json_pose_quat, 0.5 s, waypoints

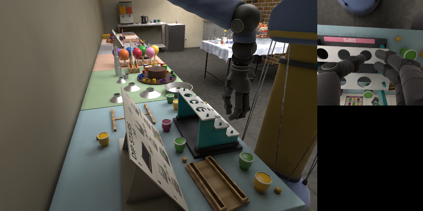R 529 -108 153, 0 1 -100, 48 88 1, 20, tips 0 -22 177, 15 20 178, -15 20 178. Base. Camera 1178 184 543, -57 -67 -47, -75 66 -3
{"arm": {"position": [0.529, -0.108, 0.153], "rotation": [0.002, -0.248, -0.969, -0.004], "gripper": 0.020, "thumb": [0.000, -0.022, 0.177], "index": [0.015, 0.020, 0.178], "middle": [-0.015, 0.020, 0.178]}, "base": [0.000, 0.000, 0.000]}

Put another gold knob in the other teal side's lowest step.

{"arm": {"position": [0.607, 0.066, 0.122], "rotation": [0.000, -0.297, -0.955, -0.004], "gripper": 0.019, "thumb": [0.000, -0.022, 0.176]}}
